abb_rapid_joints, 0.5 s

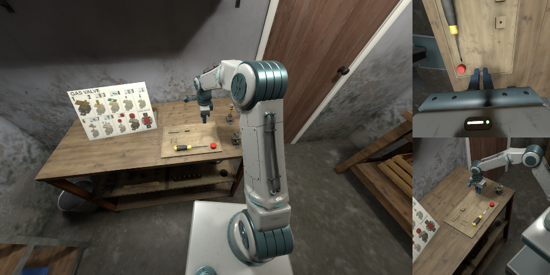R joints -13 34 13 89 -9 58 -73, 577 207 154, 1 0 -100, 98 19 0, 8. Torso joints 524. Camera 0 156 691, 64 4 -77, 7 -100 0
MoveAbsJ [-13.0,33.7,12.8,89.0,-8.7,58.0,-72.8], vmax, fine, tool0;
g_MoveTo 7.7;
Set_torso [523.9];

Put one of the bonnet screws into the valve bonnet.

MoveAbsJ [0.5,25.8,12.3,101.9,-7.1,52.9,-86.1], vmax, fine, tool0;
g_MoveTo 0.0;
